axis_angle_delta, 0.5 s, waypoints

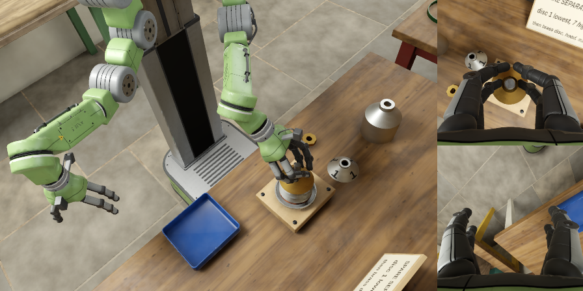R 299 -555 158, 0 0 -100, 59 81 0, 126, tips 18 -74 147, 18 74 147, -18 74 147, -18 -74 147. L 618 -91 159, 59 25 -77, 38 -92 0, 4, tips 19 12 143, 18 -8 142, -18 -20 147, -18 20 146. Base. Camera 889 -472 943, -50 29 -81, 66 74 -14

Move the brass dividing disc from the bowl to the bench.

right position: 0.0 0.0 0.0; thumb: 0.0 0.0 0.0; index: 0.0 0.0 0.0; middle: 0.0 0.0 0.0; ring: 0.0 0.0 0.0
left position: 0.0 0.0 1.8; gripper: 0.2; thumb: 0.0 -0.1 0.0; index: 0.0 0.2 -0.1; middle: 0.0 1.4 -0.5; ring: 0.0 -1.3 -0.5
base: 0.0 0.0 0.0
